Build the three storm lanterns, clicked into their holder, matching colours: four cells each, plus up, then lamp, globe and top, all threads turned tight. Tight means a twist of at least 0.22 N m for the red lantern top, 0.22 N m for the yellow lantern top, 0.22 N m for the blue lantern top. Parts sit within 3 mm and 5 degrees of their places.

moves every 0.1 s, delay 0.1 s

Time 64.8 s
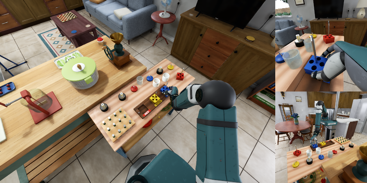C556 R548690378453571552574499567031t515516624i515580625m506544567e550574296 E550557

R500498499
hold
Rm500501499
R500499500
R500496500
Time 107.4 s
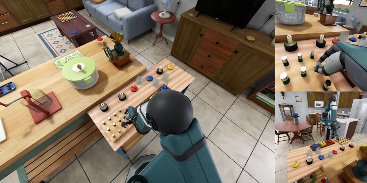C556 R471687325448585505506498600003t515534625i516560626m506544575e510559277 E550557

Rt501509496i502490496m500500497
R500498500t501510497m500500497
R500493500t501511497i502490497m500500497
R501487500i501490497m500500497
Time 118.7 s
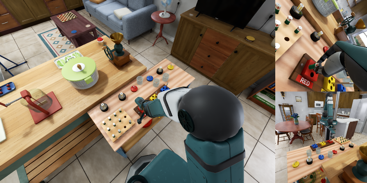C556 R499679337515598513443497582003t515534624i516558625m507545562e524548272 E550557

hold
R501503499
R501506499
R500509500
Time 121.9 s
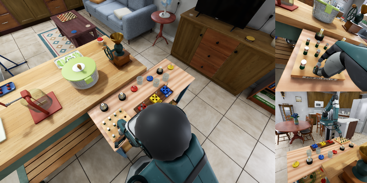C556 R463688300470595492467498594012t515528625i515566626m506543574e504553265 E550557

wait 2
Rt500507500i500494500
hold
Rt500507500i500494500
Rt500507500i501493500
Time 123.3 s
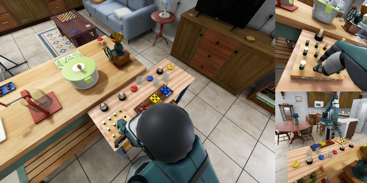C556 R464686300470595492467498594001t515535625i516559625m507544570e505552265 E550557

R505473504500502500500t501508498i501493498m500500497
R513476511500504500500t501505499i500496499m500500497
R522480518500507500500
R532482526500511500500t501505498
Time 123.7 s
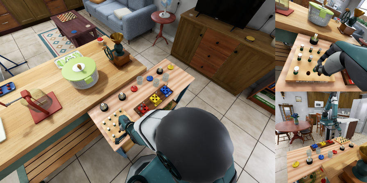C556 R468675303469595493471498596002t515535625i516559626m507544566e512544259 E550557

R539481532500513500500
R542480535500513500500t501506498i501495498
R543480536500513500500t501507498i501493498
R545480536501513500500t501508498
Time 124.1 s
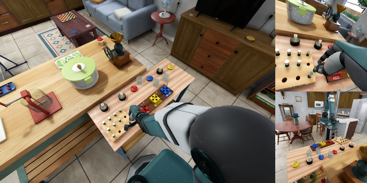C556 R483667317468595499490498599002t515535624i516559625m507544566e523539257 E550557

R544481535501513500500t501509498i501492498m500501498
R540483532500511500500t502510497i502490497
R534487528500509499500t502511497m500501498
R526497520500507499500i502489496
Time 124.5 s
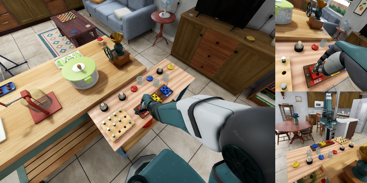C556 R500659331468595505508498600001t515536624i516559626m507545564e532536256 E550557

R517508513500504500500t501509497i501491497m500500499
R509522507501502500500t501507498i501492498
R504531503t501504499i500496499
R502528500m500499502
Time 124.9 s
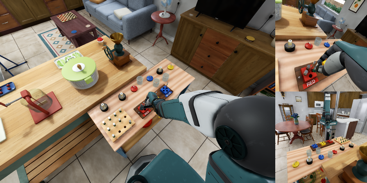C556 R506667336469595507513497599002t515535624i516559626m507545563e532541264 E550557

R501519500500500500500i500495498
R501509499m500499503
hold
hold
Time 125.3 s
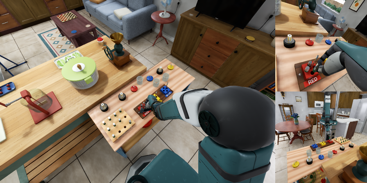C556 R506672336469595507513497599002t515535625i516559625m507544566e531544268 E550557

hold
R500505501
R499510501
R499512501501500500500
R500511500
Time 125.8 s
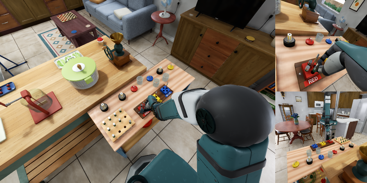C556 R506674336469595507513497599002t515535625i516559625m507544566e531545270 E550557

R500508499
R500505500
R500505500
R500505500
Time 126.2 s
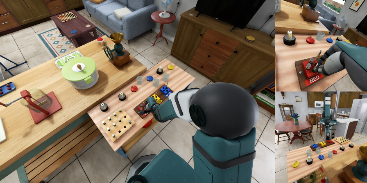C556 R506678336469595507513496599002t515535625i516559625m507544566e530548273 E550557

R500503500
hold
hold
R500503500
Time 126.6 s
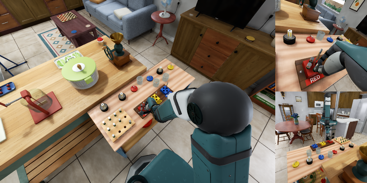C556 R506679337469595508513496599002t515535625i516559625m507544566e530549275 E550557

R500506500
R500509500
R500510501
R500509501
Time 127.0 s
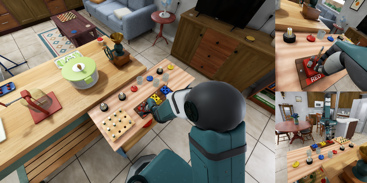C556 R506682337469595507513496599002t516535625i516559625m507544566e529551276 E550557

R500507500t500504499i500496499
R500504499t500501500i500499500
R500502500t500499500i500501500
Rt500497500i500503500
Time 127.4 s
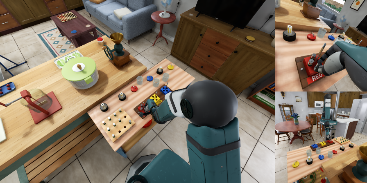C556 R506685337469595507513496599003t515534625i515560626m507544566e528553279 E550557

R500499500t500496500i500504500
R500492500
R500483499t500497500i500501500m500500502
R500472499m500500505
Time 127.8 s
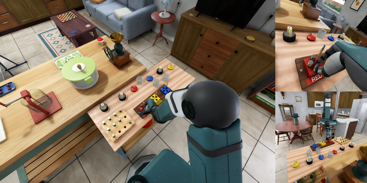C556 R506683337469595508513496599008t515530625i516564626m507544567e529552278 E550557

R500463500m500500505
R500457500t500500499m499500505
R499457499500499500500m499500502
R496468496500496498500m500500502
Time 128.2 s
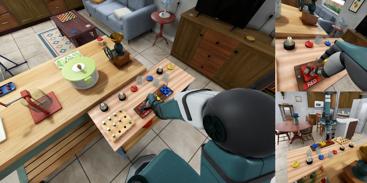C556 R506666337469595508513496599009t515529624i516564626m506543573e532542266 E550557

R491482493499492495500t500498500i500502500
R483497489499486491500
R476508484500480488500
R473513481501477487500i499501500
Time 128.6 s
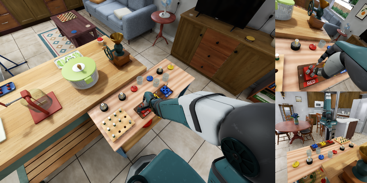C556 R501661333478597503496496600011t515528624i516565626m507543574e532537257 E550557

R473514480502477487500
R473514479503477488500
R473515478504476489500
R473515478505476489500
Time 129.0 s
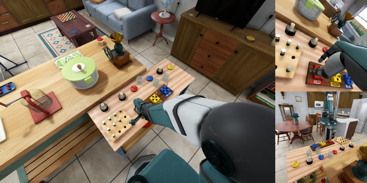C556 R491667324496600502461497592012t515528624i515566626m507544574e527539258 E550557

R473515478505477490500
R477518481505480492500
R482523485505484494500
R489527491503491497500
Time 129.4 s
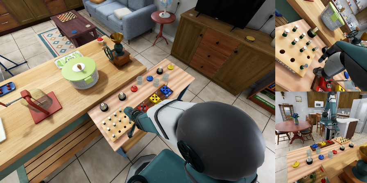C556 R481676316509599512431497572012t515528624i515566626m507544574e517543262 E550557

R495528496501497499500
R499524498
R500517499
R500509499
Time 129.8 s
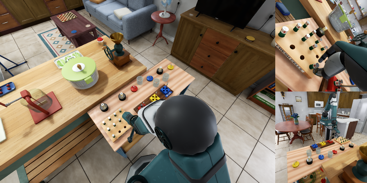C556 R480686314510599513429498570012t515528624i515566626m507544574e513549267 E550557

hold
R500500500
hold
Rt500504500i501494500
hold
